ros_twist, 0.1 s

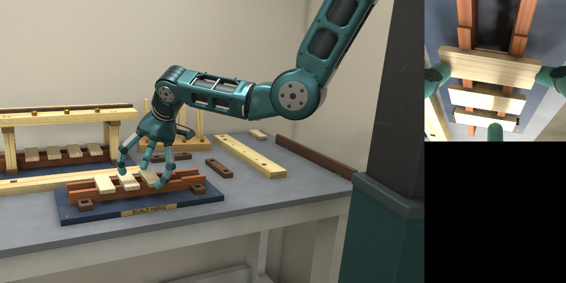R 399 361 71, 2 34 -94, -97 21 6, 90, tips 0 -60 153, 47 27 153, -39 23 153. Base. Camera -519 445 425, 92 -26 -28, -26 -97 5

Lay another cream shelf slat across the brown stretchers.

twist: {linear: {x: -0.001, y: 0.000, z: -0.012}, angular: {x: 0.00, y: 0.00, z: 0.00}}
gripper: {position: 0.075}
thumb: {thumb_x: 0.000, thumb_y: 0.000, thumb_z: 0.000}
index: {index_x: 0.000, index_y: 0.000, index_z: 0.000}
middle: {middle_x: 0.000, middle_y: 0.000, middle_z: 0.000}
cmd_vel: {linear: {x: 0.000, y: 0.000}, angular: {z: 0.00}}
